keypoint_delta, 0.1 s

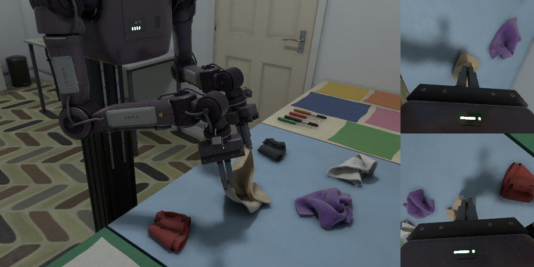R 83 496 712, 23 96 -14, -97 22 -6, 4. L 158 488 919, 29 93 -23, 72 -37 -58, 4. Base. Camera 1425, 1 45 90, 100 -2 0

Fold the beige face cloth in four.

R500478495504497491513497496 L518482493501499500507497494 B500500500
